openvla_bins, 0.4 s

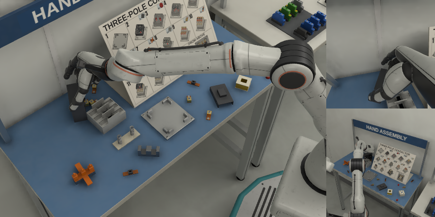R -290 -59 1312, -58 62 53, -27 -76 60, 77, tips 21 -1 177, 21 134 178, 8 62 106, -14 57 94, -30 55 85. Base. Camera 1115, 0 -62 -79

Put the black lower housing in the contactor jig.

133 140 153 128 128 128 145 128 128 128 128 128 128 128 128 128 128 128 128 128 128 128 128 128 128
